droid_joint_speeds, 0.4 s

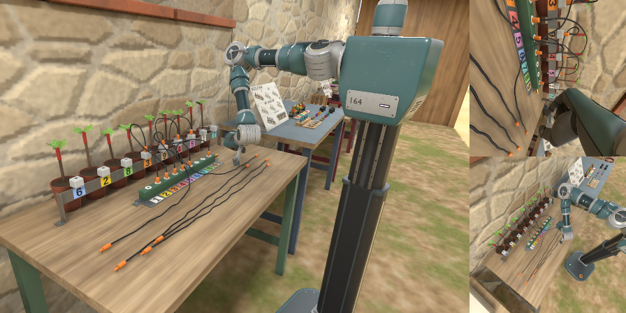R joints 58 90 -121 127 -140 107 -64, 78 -477 140, -77 -23 -60, 26 -96 3, 11, tips 15 29 124, 15 65 125, 6 43 74, -10 41 66, -22 39 60. Torso joints 824. Base. Camera 916 281 558, -68 -63 -37, -70 72 6

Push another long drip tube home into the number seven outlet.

[0.00, -0.01, 0.00, 0.00, 0.01, 0.01, 0.00, 0.89, 0.000, 0.000, 0.000, 0.000, 0.000, 0.000, 0.000, 0.000, 0.000, 0.000, 0.000, 0.000, 0.000, 0.000, 0.000, 0.000, -0.236, -0.066, 0.005]
